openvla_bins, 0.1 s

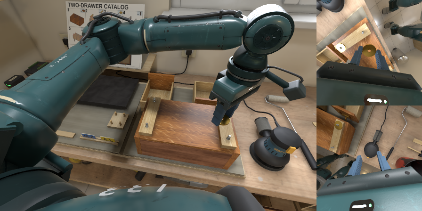R 424 -30 356, -14 49 86, 90 -31 31, 44. L 167 28 381, -1 71 71, -83 39 -40, 39. Base. Head 26 45. Camera 542, 0 -71 -71

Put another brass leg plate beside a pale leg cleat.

128 128 128 128 128 128 103 136 135 133 128 128 128 0 128 128 128 128 128
